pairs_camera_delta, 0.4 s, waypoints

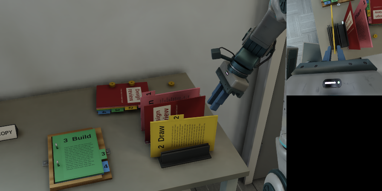R 210 24 1060, -45 75 48, -12 -59 80, 18. Base. Camera 848, -2 -81 -59

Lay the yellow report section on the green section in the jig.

position x=+1 y=+44 z=+32 rotation rx=-0.5 ry=+0.1 rz=-0.1
